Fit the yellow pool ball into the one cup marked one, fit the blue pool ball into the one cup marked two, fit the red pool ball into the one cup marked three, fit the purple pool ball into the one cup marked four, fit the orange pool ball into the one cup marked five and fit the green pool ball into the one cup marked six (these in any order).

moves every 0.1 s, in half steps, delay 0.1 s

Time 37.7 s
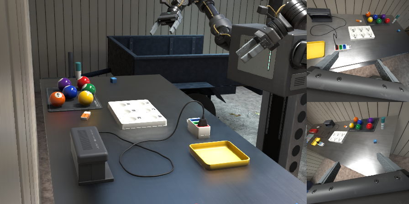C518 R511561700459561433424517562110e567520804 L575560555426568504508502600110e669547528

hold
B501500496
B504500486
B509500471
R497502503 L496500501 B514499457
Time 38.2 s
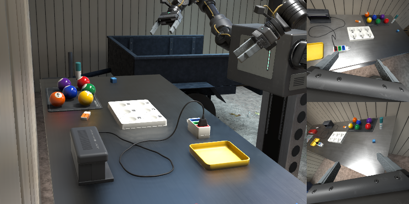C518 R511561705456561434426517565110e570520807 L568559557427567507512502599110e661547526

B517499445
L494500503 B520499437
B522499431
R501498501 L499500501 B523498426
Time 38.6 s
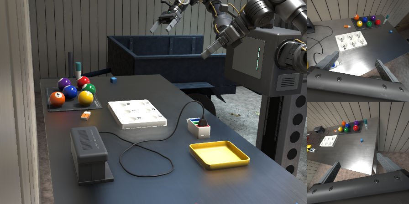C518 R509562723446561442437517576110e582520813 L543559567429568519527502596110e635547523

B522498425
B522498429
B520499437
B518499443
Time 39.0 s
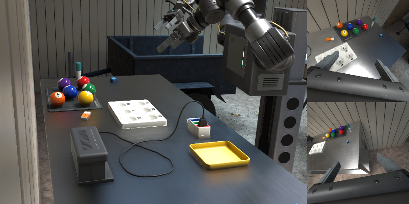C518 R513562750434561456457517589110e607520821 L508560591435568535549502587110e582546527

L503500497 B515499452
B511499465
R501500499 B506500481
L504498496
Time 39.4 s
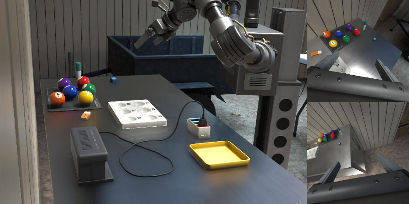C518 R516562762430561464467517593110e617520822 L495560604440568542558502581110e563547532

R500498494
hold
hold
hold
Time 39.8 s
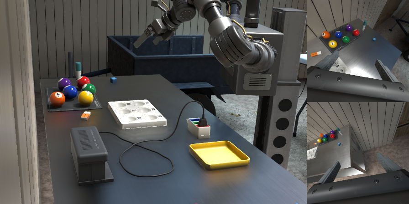C518 R516561761429561464467517593110e618520821 L495560604439568542558502581110e561547532

R501500501
hold
hold
hold
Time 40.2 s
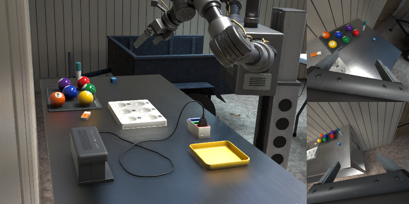C518 R516561761430561464467517593110e618520821 L495560604440568542558502581110e561547532

L480510513500496500466e491490508
L457520527500494500500e481480518
L432530541500490500500e468470530
L418538549501488499500e459466541
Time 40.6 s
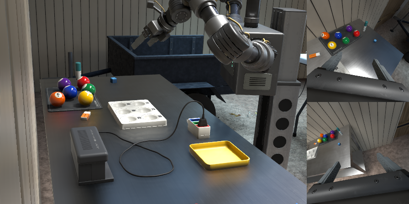C518 R516561761429561464467517593110e618519821 L488563608438568540555502583077e558543535

L410542553501486499500e447468552
L409542552500484500500e436486557
L409544552500484500500e430498563
L410546553500484500500
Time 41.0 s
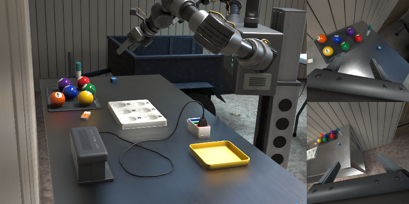C518 R516561761429561464467517593110e618520821 L472570618436569534548501588076e550539543

L412546552500486500500
L412548552500486500500
L413552551500484500500
L413554548500484500500
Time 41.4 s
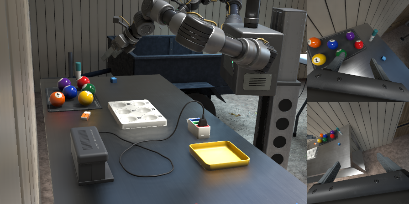C518 R516561761429561464467517593110e618520821 L453581629433569527538501592076e533542561

L415558546501486501500
L418560544501486501500
L431558537500486500500
L445546529500490500500
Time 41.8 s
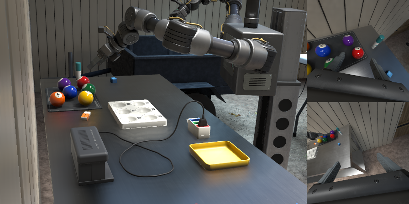C518 R516561761430561464467517593110e618520821 L438591637432570522530500595076e525547572

L467532517500494500500
L484516507501496501500
L494506500
hold
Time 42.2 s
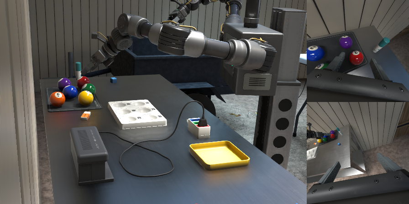C518 R516562761430561464467517593110e618520821 L432597640431570519526500596076e521550581

hold
hold
L490526504
L480550505
L473568506
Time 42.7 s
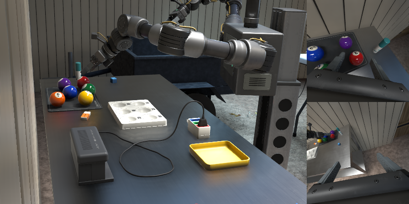C518 R516561761430561464467517593110e618520821 L432598640430569519526500596076e520552581

L474562505
L483546505
L491524503
hold
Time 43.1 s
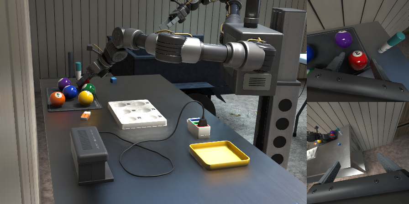C518 R516561761430561464467517593110e618520821 L427610641431570519526500596076e518559584

L500502500
hold
hold
L500500500500500500460
L500500500500500500460
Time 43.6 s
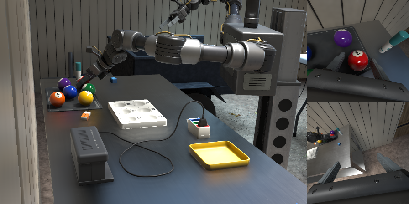C518 R516561761430561464467517593110e618520821 L426611641431569519526500596076e518560584

L500500500500500500460
L500500500500500500460
L500500500500500500490
L500500500500500500490
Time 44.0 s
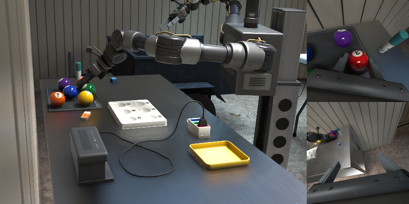C518 R516561761430561464467517593110e618520821 L426611642431569519526500596056e518560584

L504488496500500500490
L513466488500498500500
L528444474500494500500
L547432456499490499500
L563436444500488497500
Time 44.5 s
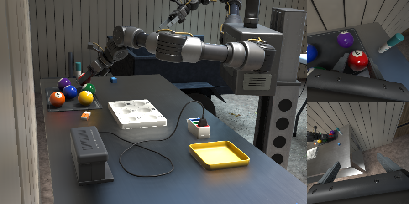C518 R516562761430561464467517593110e618520821 L430604638430570517524500597056e520554579

L572446436499486496500
L576458429499486496500
L579468426499486496500
L581476425500486497500e550458434
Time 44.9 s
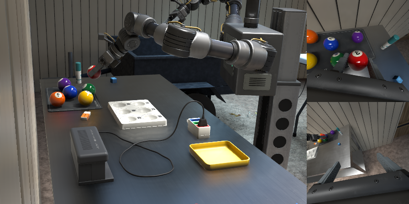C518 R516561761430561464467517593110e618520821 L442595627430571511516500599056e525549570

L582482424500486497500e557442438
L585488424499486496500e563440441
L585494424499486496500e564450446
L585500424499484496500e567456446
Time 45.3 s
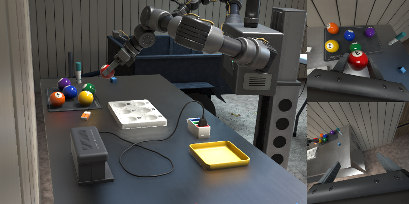C518 R516561761430561464467517593110e618520821 L458591613430572505507500600056e536540557

L583502422502484496500e571456450
L585506424500486494500e571466450
L585510424499486496500e573476449
L576514432499486496500e564484457
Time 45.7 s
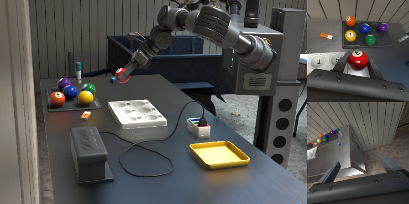C518 R516561761430561464467517593110e618520821 L474591598432573498497500600056e550532547

L563518441500488497500e554496464
L547516459500492497500
L526512475
L512506489
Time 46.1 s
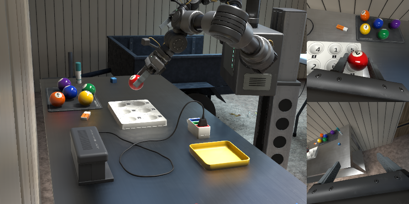C518 R516561761430561464467517593110e618520821 L488594586433574493489500599056e561532538

hold
L501500501500498500500
hold
L500498500
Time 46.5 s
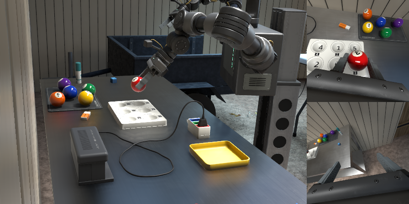C518 R516561761430561464467517593110e618520821 L488595585434574492488500599056e561532538

L500504500
L500526500
L501552501
L501566501
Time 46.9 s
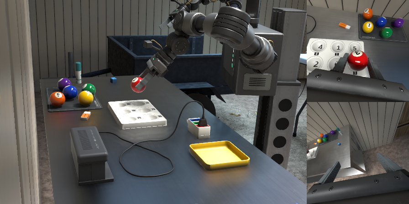C518 R516561761430561464467517593110e618520821 L488598585434574492488500599056e560535538

L501562501
L501546501
L503528500
L501512499
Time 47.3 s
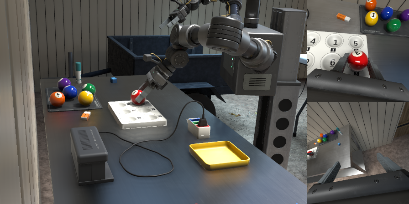C518 R516561761430561464467517593110e618520821 L488609585434574492488500599056e557539538

hold
hold
L500500500500500500520
hold
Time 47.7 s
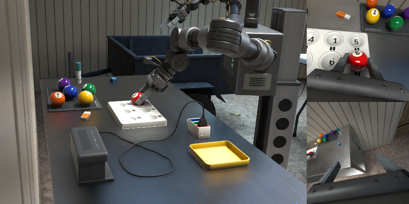C518 R516561761430561464467517593110e618520821 L489611585434574492488500599056e557541537

hold
hold
L501496501
L504474504e505476506
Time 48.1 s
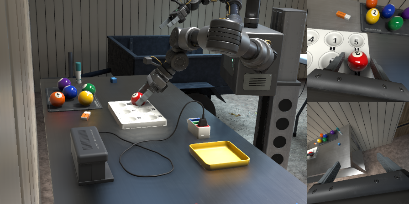C518 R516561761430561464467517593110e618520821 L489611585434574492488500599076e557541537

L501450510500502500500e508460512
L475436529500506503500
L443436547500508506500
L417448558500510506500
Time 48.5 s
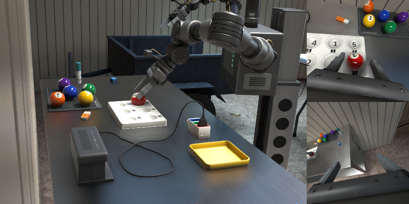C518 R516561761429561464467517593110e618519821 L487602588433574493490500599076e557535539

L404460562500512506500
L400472560500512506500
L400480560501512507500e449500551
L399484559503514509500e449504553
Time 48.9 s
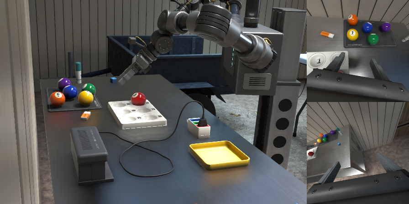C518 R516562761430561464467517593110e618519821 L470594599430572498497500600076e548532549

L396490559500514508500
L396492559500512508500
L396498559500512508500
L396502559503512509500
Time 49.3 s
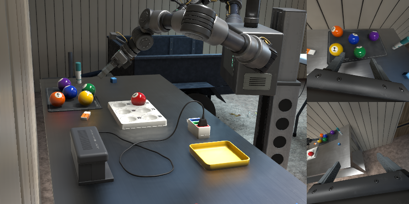C518 R516561761429561464467517593110e618519821 L450592611427568504506500600076e537533560

L395504557503512509500
L395508554501512510500
L398512554500512508500e453530579
L412518546500510508500
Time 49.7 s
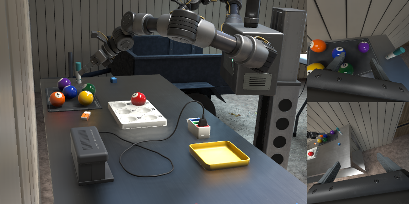C518 R516561761429561464467517593110e618519821 L429592623425565511514499599076e527539574

L432518536500508506500
L457516521501506504500
L477508508
L492504500
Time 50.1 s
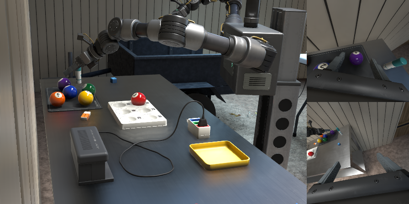C518 R516562762430561464467517593110e618519821 L415596630423562516520500598076e520544586

hold
L500502500499500501500
hold
hold
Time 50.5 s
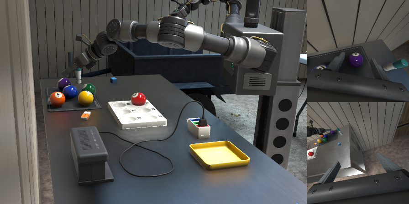C518 R516561761430561464467517593110e618520821 L414596631423562516520500598076e520545587

L490526501
L481550504
L474568505
L474562502
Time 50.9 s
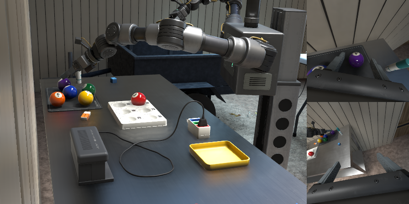C518 R516561761429561464467517593110e618520821 L412601631423562516520500598076e519548589

L483544502
L491524503
hold
hold
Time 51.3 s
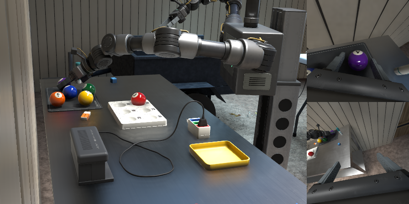C518 R516561761430561464467517593110e618520821 L408610631423562516520500598076e516555592

hold
L499500499500500500460
L499500499500500500460
L500500500500500500460
L500498500500500500460
